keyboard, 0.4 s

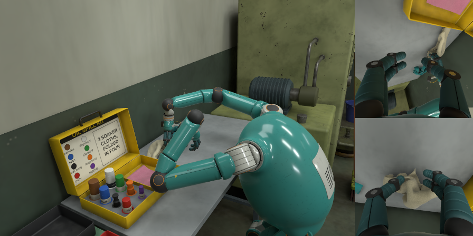R -90 734 1469, -4 100 -3, -24 -4 -97, 38, tips 0 -28 146, 12 27 147, -12 27 147. L 11 629 1229, -17 82 55, -89 -37 27, 32, tips 0 25 146, 12 -24 146, -12 -24 146. Base. Camera 1643, -2 37 93, 100 6 0

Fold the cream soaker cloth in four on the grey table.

R> d1 f6 s2 e4 x3 thumb 0 1 0 index 0 -1 0 middle 0 -1 0 L> x1
